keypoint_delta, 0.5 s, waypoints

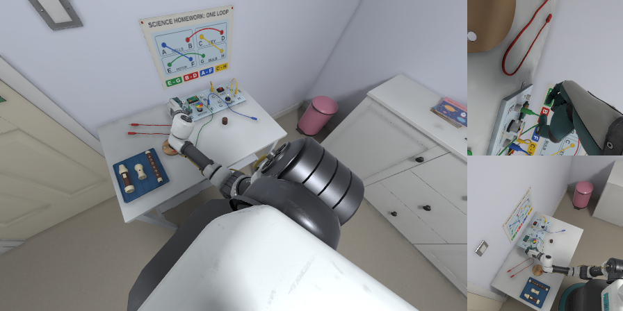R -201 556 581, 29 41 86, -94 -1 33, 13, tips 17 27 106, 17 66 108, 6 43 74, -10 40 66, -21 39 58. Base. Head -52 57. Camera 639, 6 87 50, 100 -7 0

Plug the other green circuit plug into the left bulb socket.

R498494482496500501504500499t500500499i500501500m500500500r500500499l501500500 B500500500 E501500
